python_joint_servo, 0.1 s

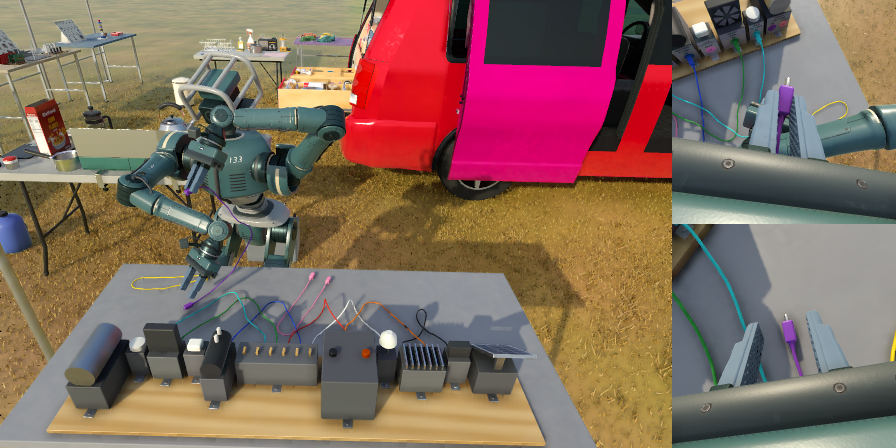R joints 93 -7 -108 88 -119 96 127, 474 44 65, 56 -33 -76, -51 -86 1, 42. L joints 152 38 -110 116 -70 65 55, 415 80 392, 60 -24 -76, -37 -93 0, 12. Torso joints 310. Base. Camera 1287 701 894, -83 -20 -52, -25 97 2
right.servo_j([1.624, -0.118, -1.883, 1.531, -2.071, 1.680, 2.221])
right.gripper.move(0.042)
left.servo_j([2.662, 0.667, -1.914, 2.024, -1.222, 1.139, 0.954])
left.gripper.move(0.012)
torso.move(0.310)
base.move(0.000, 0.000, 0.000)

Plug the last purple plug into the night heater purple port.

right.servo_j([1.606, -0.119, -1.901, 1.526, -2.089, 1.661, 2.222])
right.gripper.move(0.027)
left.servo_j([2.661, 0.666, -1.914, 2.023, -1.222, 1.140, 0.954])
left.gripper.move(0.000)
